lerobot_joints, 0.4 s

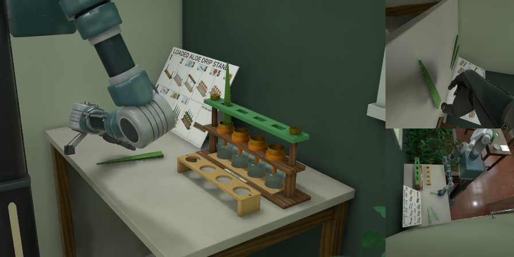R joints 21 18 -106 101 -46 -65 24, 272 130 57, 77 -12 -62, 15 99 0, 22, tips 15 21 125, 15 73 126, 7 43 74, -10 40 66, -22 39 59. Torso joints 901. Base. Camera -161 -1105 595, 44 83 -35, 89 -46 1
{"j1.pos": 21.5, "j2.pos": 18.4, "j3.pos": -105.9, "j4.pos": 101.5, "j5.pos": -46.0, "j6.pos": -64.7, "j7.pos": 24.5, "grip.pos": 23, "thumb_x.pos": 14.9, "thumb_y.pos": 20.8, "thumb_z.pos": 124.7, "index_x.pos": 15.0, "index_y.pos": 72.8, "index_z.pos": 125.7, "middle_x.pos": 6.6, "middle_y.pos": 43.2, "middle_z.pos": 74.3, "ring_x.pos": -9.8, "ring_y.pos": 40.3, "ring_z.pos": 66.0, "little_x.pos": -21.6, "little_y.pos": 39.3, "little_z.pos": 59.4, "t1.pos": 900.7, "forward.pos": 0.0, "left.pos": 0.0, "turn_left.pos": 0.0}

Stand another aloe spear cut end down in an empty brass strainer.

{"j1.pos": 20.4, "j2.pos": 17.6, "j3.pos": -106.1, "j4.pos": 97.9, "j5.pos": -48.7, "j6.pos": -63.7, "j7.pos": 27.1, "grip.pos": 23, "thumb_x.pos": 15.0, "thumb_y.pos": 20.7, "thumb_z.pos": 124.7, "index_x.pos": 15.0, "index_y.pos": 72.7, "index_z.pos": 125.7, "middle_x.pos": 6.6, "middle_y.pos": 43.3, "middle_z.pos": 74.5, "ring_x.pos": -9.8, "ring_y.pos": 40.3, "ring_z.pos": 66.1, "little_x.pos": -21.2, "little_y.pos": 39.2, "little_z.pos": 58.8, "t1.pos": 900.5, "forward.pos": 0.2, "left.pos": 0.0, "turn_left.pos": 0.0}
